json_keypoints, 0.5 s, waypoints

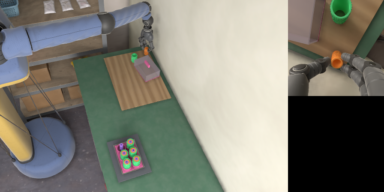R 997 67 932, 3 0 -100, -32 95 -1, 23, tips 0 -23 178, 15 22 179, -15 22 179. Camera 335 -1280 2363, 26 53 -81, 92 -38 5
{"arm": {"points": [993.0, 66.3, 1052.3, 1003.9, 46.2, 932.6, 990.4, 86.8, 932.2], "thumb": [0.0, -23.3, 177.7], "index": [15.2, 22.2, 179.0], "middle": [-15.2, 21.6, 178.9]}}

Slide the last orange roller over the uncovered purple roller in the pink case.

{"arm": {"points": [993.1, 65.8, 1070.5, 1001.1, 54.3, 950.7, 993.3, 77.8, 950.5], "thumb": [0.0, -0.5, 167.1], "index": [15.2, 3.8, 171.9], "middle": [-15.2, 3.1, 171.0]}}
